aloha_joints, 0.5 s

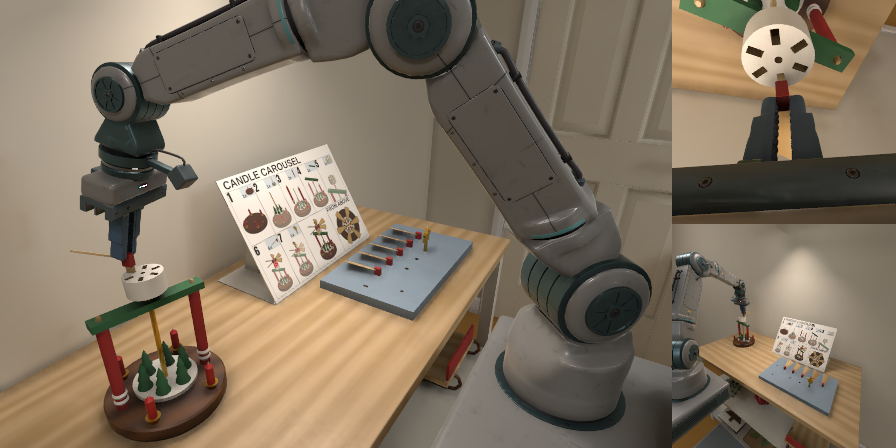R joints -40 31 -21 80 14 56 -2, 620 274 272, 23 12 -96, -32 95 4, 9. Torso joints 545. Base. Camera 58 556 544, 51 -76 -40, -83 -56 -1
[-0.691, 0.540, -0.365, 1.390, 0.251, 0.983, -0.033, 0.08, 0.545, 0.000, 0.000, 0.000]

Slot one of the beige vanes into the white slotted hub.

[-0.678, 0.575, -0.355, 1.364, 0.259, 1.017, -0.033, 0.00, 0.545, 0.000, 0.000, 0.000]
